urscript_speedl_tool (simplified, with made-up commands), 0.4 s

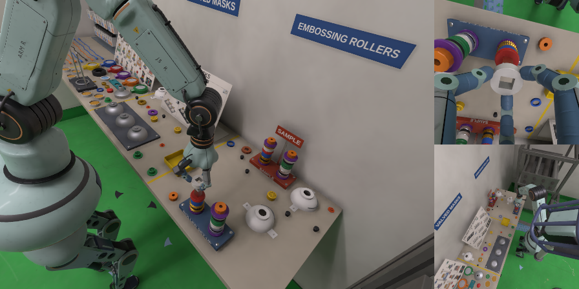R 3 505 425, 1 100 0, -42 1 91, 38, tips 0 -27 146, 24 14 146, -22 13 146. Base. Camera 678, 7 65 76, 99 -11 0

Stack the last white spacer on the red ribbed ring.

speedl(in_tool([0.001, 0.002, 0.048, 0.00, 0.00, 0.02]), a=5)
rq_move(213)
set_thumb([0.000, 0.000, 0.000])
set_index([0.000, 0.000, 0.000])
set_middle([0.000, 0.000, 0.000])
set_base([0.000, 0.000, 0.000])
